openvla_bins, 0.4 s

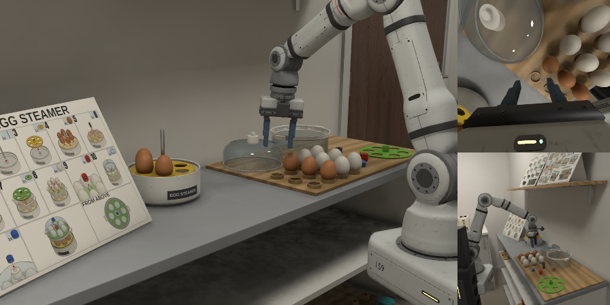R 132 -26 1697, -8 97 22, 100 7 6, 54. Base. Camera 477, 0 -97 -24

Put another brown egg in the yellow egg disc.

154 132 145 128 138 133 126 128 128 128
